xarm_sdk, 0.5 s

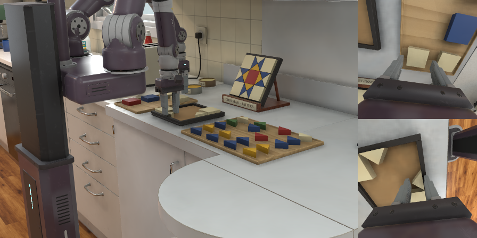R 338 8 37, -1 0 -100, -100 2 1, 35. L 520 214 57, 1 -1 -100, 4 100 -1, 70. Base. Camera -617 -1460 499, 54 80 -27, 82 -57 -4
right.set_servo_cartesian([337.6, 7.7, 37.4, 179.6, 0.0, -91.4])
right.set_gripper_position(321)
left.set_servo_cartesian([520.4, 214.3, 57.4, -179.7, 0.4, 177.6])
left.set_gripper_position(635)
base.move(0.0, 0.0, 0.0)

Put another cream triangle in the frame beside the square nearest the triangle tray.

right.set_servo_cartesian([348.3, -24.6, 73.3, 179.6, 0.0, -91.4])
right.set_gripper_position(366)
base.move(0.1, 0.0, 0.0)
